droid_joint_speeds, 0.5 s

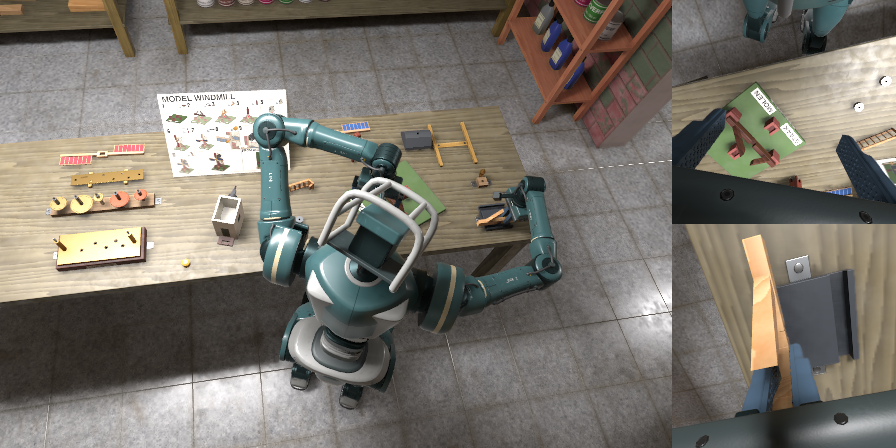R joints 78 58 -81 71 -95 87 -103, 525 -434 58, -1 0 -100, 90 44 0, 13. L joints 129 22 -84 113 -49 93 -86, 271 25 327, 0 0 -100, 0 100 0, 110. Torso joints 345. Base. Camera -432 19 1472, 46 7 -88, 28 -96 7

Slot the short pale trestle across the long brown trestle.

[0.11, -0.11, 0.05, 0.45, 0.02, 0.20, 0.36, 1.00, 0.00, 0.00, 0.00, 0.00, 0.00, 0.00, 0.00, 0.00, 0.000, 0.000, 0.000, 0.000]
